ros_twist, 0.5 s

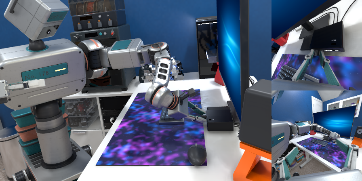R 406 -78 288, 7 100 -7, 98 -6 17, 144. L 661 482 35, 3 81 -59, 52 -51 -68, 25. Camera 1421 -294 504, -82 50 -29, 55 83 -12

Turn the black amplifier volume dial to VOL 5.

right_twist: {linear: {x: 0.000, y: 0.000, z: 0.000}, angular: {x: 0.00, y: 0.00, z: 0.00}}
right_gripper: {position: 0.144}
left_twist: {linear: {x: -0.009, y: -0.042, z: 0.044}, angular: {x: -0.08, y: -0.15, z: -0.05}}
left_gripper: {position: 0.025}
